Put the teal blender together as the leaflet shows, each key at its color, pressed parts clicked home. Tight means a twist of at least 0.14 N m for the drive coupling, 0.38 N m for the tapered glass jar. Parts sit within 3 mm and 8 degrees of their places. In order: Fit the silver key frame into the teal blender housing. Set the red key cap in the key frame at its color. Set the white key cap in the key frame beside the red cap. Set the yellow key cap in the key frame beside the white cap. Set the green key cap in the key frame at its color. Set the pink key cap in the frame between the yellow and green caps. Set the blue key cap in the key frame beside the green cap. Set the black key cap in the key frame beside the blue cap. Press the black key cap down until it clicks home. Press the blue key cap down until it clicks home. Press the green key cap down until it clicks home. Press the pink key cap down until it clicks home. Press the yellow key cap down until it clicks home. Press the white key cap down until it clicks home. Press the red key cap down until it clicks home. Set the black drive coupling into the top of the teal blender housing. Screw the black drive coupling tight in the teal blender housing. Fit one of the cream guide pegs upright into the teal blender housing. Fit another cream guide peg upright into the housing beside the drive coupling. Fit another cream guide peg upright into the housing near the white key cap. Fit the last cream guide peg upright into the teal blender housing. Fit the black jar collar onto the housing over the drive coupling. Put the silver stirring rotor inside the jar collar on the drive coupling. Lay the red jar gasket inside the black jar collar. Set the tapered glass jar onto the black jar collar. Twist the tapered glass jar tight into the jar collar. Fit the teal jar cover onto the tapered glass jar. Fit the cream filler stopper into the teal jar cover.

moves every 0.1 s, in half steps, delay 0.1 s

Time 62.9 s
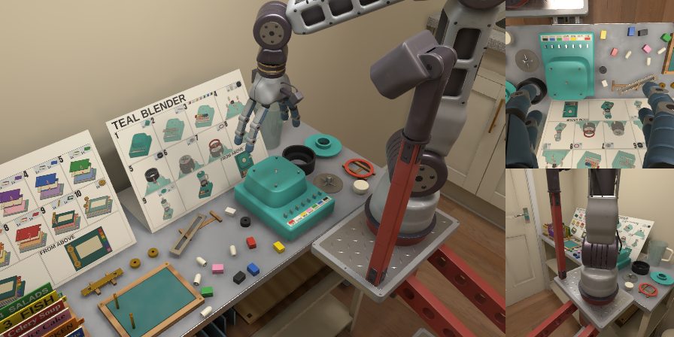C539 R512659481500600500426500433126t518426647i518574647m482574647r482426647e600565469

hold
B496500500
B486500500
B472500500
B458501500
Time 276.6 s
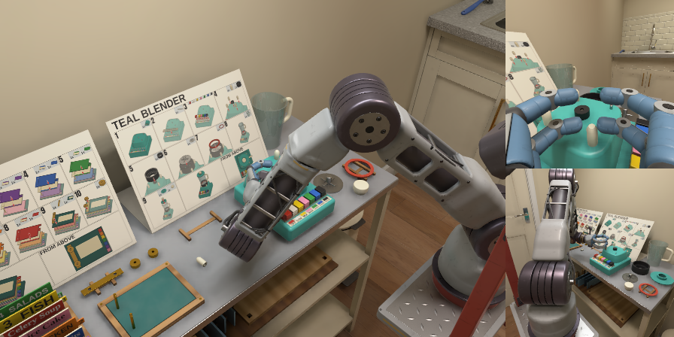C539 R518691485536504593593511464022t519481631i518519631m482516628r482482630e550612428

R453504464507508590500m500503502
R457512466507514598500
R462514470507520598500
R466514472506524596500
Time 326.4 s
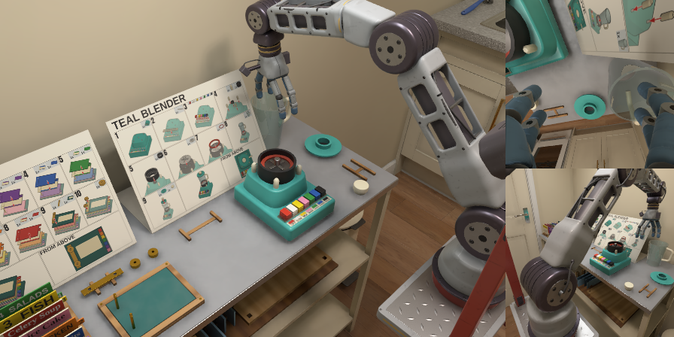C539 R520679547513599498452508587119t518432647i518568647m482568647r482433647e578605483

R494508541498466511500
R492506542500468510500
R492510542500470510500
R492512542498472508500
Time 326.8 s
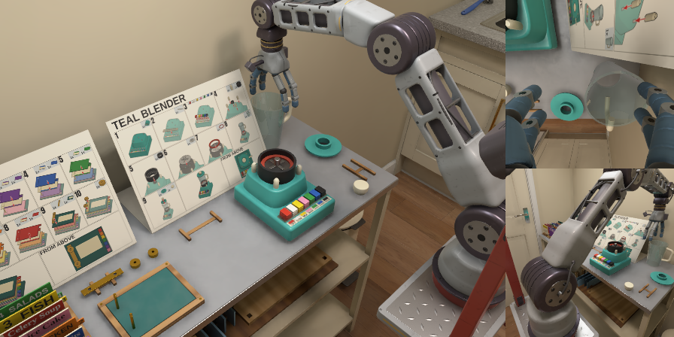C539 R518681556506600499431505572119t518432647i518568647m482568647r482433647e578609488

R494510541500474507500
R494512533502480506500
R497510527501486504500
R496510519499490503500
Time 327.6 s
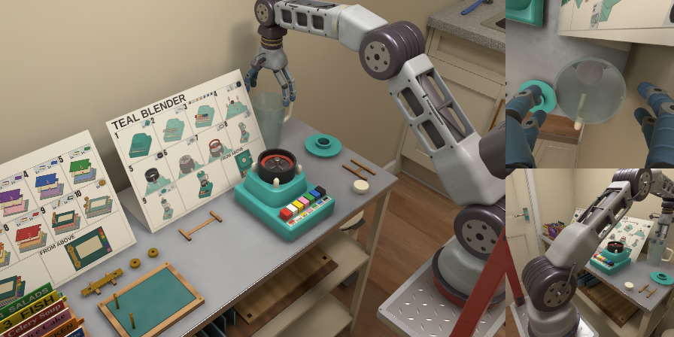C539 R517684566500600500417500556119t518432647i518568647m482568647r482433647e577615494

hold
R500506500500502500500
R500514500500504500500
R502524499500506500500
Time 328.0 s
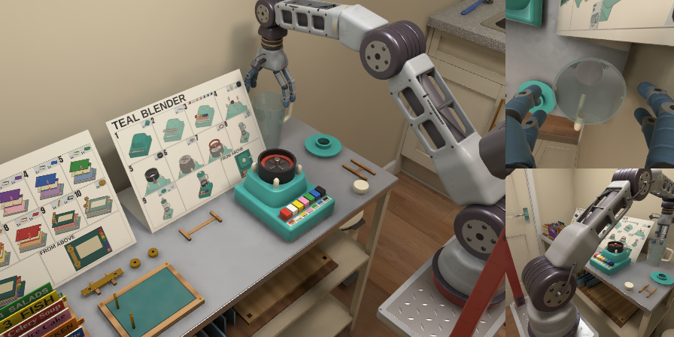C539 R517685566500600500418500557119t518432647i518568647m482568647r482433647e577615494

R502530499500506500500
R500530500
R500526500
R500516500
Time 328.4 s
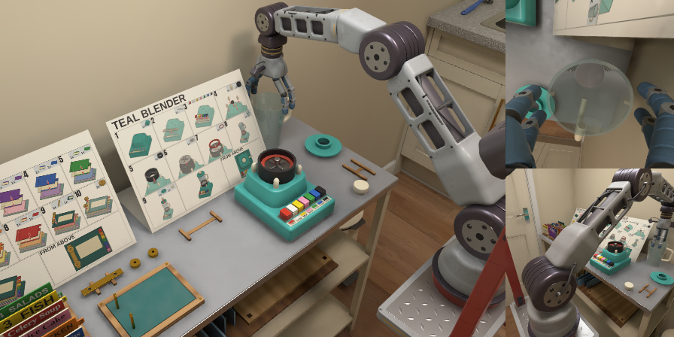C539 R517692566500600500420500559119t518432647i518568647m482568647r482433647e576616494

R500510500
hold
hold
hold
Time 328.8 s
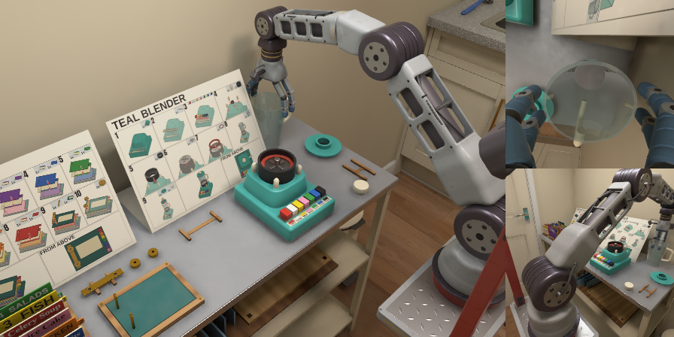C539 R517693566500600500420500559119t518432647i518568647m482568647r482433647e576616495

Rt500504500i500497500m500497500r500503500
Rt500507500i500494500m500493500r500507500
Rt500510500i500491500m500491500r500509500
Rt500509500i500490500m500490500r500510500
Ri500496500m500496500r500504500
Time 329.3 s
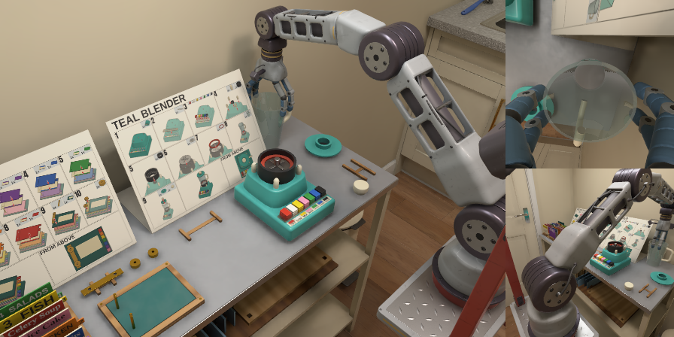C539 R517693566500600500420500559100t518443647i518559647m482558647r482442647e576616495

Rt500497500i500500499m500499500r500501500
Rt500500501i500490501m500490501r500510501
Rt500508501i500479501m500480501r500520501
Rt500515501i500473500m500473500r500528500
hold
Ri500475500
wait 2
R502484499
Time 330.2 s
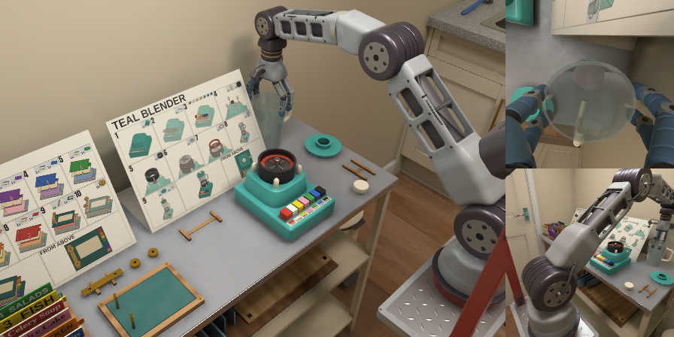C539 R517693566500600500420500559097t518443647i518556647m482555647r482443647e576616495

R506468498500498500500
R528454491500482500500
R550452480500464500500
R559448466500450500500
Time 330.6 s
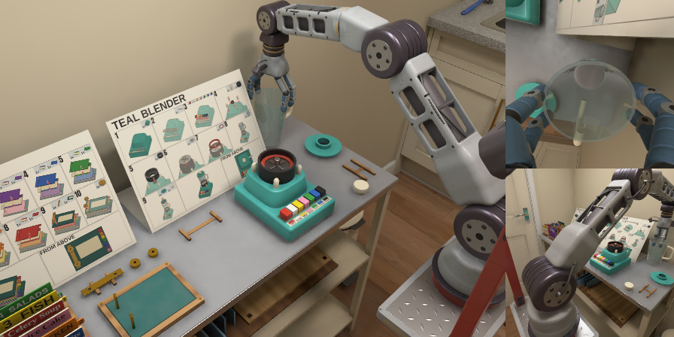C539 R519688565500600500416500555097t518443647i518556647m482555647r482443647e578613493

R554450455499442498500
R542452449499436498500
R534454447500434500500
R527456447500434500500
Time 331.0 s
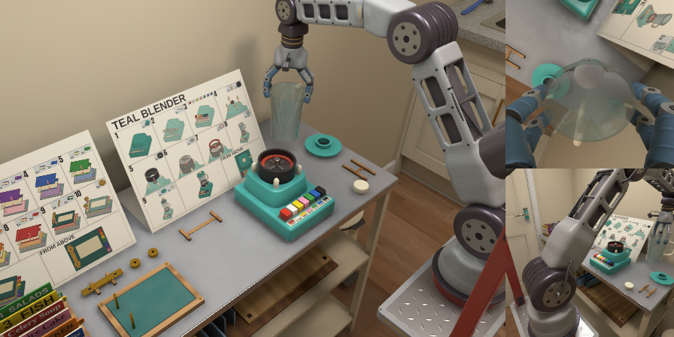C539 R531677555500600500401500510097t518443647i518556647m482555647r482443647e590597481

R522458448501436497500
R517462447501436497500
R515462448500434500500
R512464450500434500500
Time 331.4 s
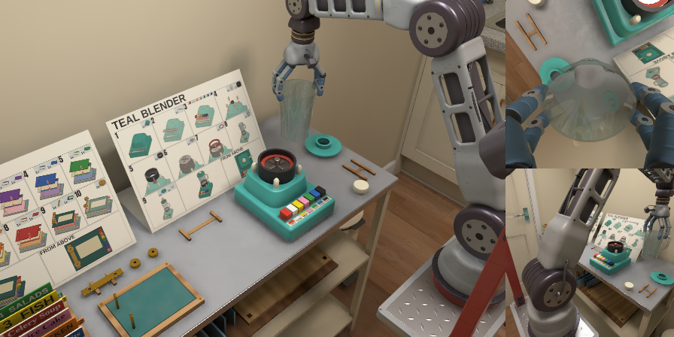C539 R536669544500600500407500462097t518443647i518556647m482555647r482443647e596589471

R509464450499434498500
R505466448499434498500
R505466448500436500500
R502468447500436500500
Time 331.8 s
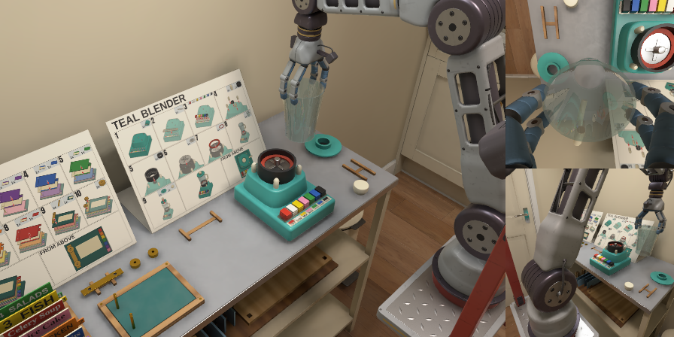C539 R538662533500600500437500423097t518443647i518556647m482555647r482443647e601584463

R500468447500434500500
R497470446499434498500
R496468445499436498500
R492470442500436500500
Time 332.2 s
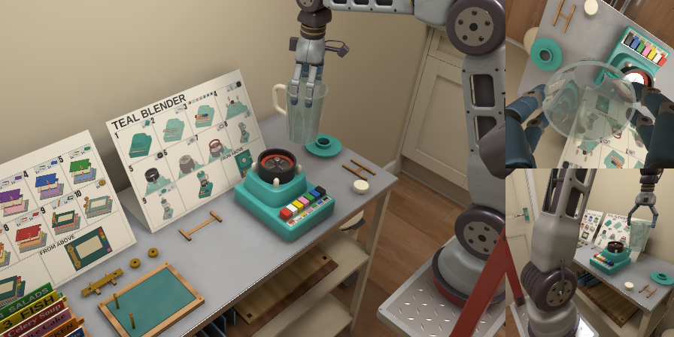C539 R538656521500600500481500402097t518443647i518556647m482555647r482443647e605581455

R487472439500434500500
R478476437500434500500
R471480437498436501500
R456492440498438501500
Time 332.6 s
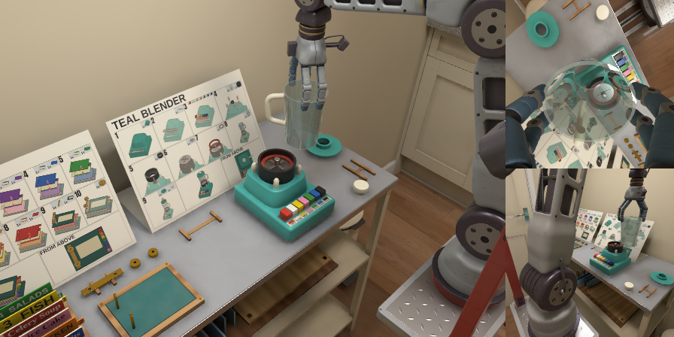C539 R535651510500600501524501403097t518443647i518556647m482555647r482443647e607579450

R446504447500442500500
R446514464500454500500
R454518483498466501500
R466518497498478501500
